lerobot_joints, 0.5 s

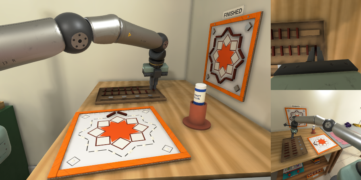R joints -30 70 25 31 -9 71 -58, 616 504 817, -4 31 -95, 99 13 0, 7. Torso joints 403. Base. Camera 492 -230 1024, 5 96 -29, 100 -5 -1
{"j1.pos": -30.2, "j2.pos": 70.0, "j3.pos": 25.3, "j4.pos": 31.5, "j5.pos": -8.7, "j6.pos": 71.0, "j7.pos": -57.7, "grip.pos": 6, "t1.pos": 402.5, "forward.pos": 0.0, "left.pos": 0.0, "turn_left.pos": 0.0}

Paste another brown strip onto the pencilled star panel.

{"j1.pos": -17.7, "j2.pos": 52.7, "j3.pos": 27.5, "j4.pos": 65.1, "j5.pos": -6.4, "j6.pos": 57.3, "j7.pos": -60.5, "grip.pos": 6, "t1.pos": 402.5, "forward.pos": 0.0, "left.pos": -0.2, "turn_left.pos": 0.0}
